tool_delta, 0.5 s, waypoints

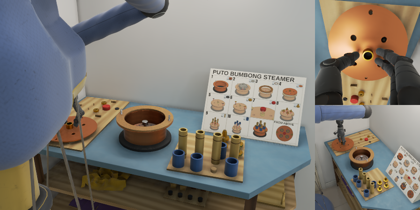R -403 640 1263, 0 100 0, -96 0 29, 44, tips 0 -34 176, 15 32 179, -15 32 178. Base. Camera 696, 0 40 92, 100 0 0

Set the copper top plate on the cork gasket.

R500500509500500500495t500503501i500495500m500495500 B500500500
